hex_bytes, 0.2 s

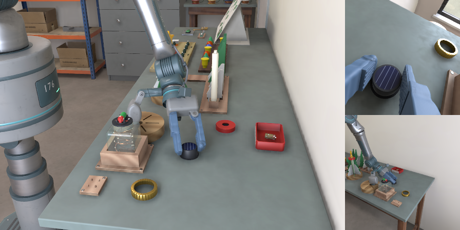R 11 474 745, 10 61 -79, -99 -2 -14, 42. Base. Camera 500, -1 45 89, 100 3 0

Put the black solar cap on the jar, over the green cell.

8148037F1800800800972800800800
